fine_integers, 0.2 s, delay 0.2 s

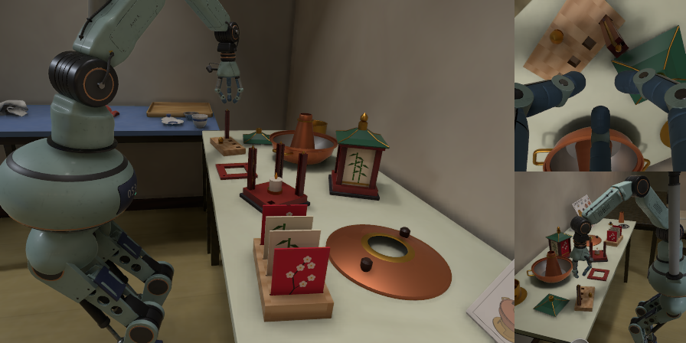R 329 464 198, 5 5 -100, 86 51 7, 30, tips 0 -23 147, 20 11 146, -20 12 147. Base. Camera 336 -851 411, 9 92 -37, 100 -7 5
32876,46437,19775,15391,27109,1062,2971,0,-2278,14679,2006,1108,14635,-1963,1172,14678,0,0,0

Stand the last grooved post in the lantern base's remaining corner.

31950,49429,17526,15675,27134,164,2970,0,-2230,14628,1961,1084,14628,-1913,1093,14602,-16,5,1
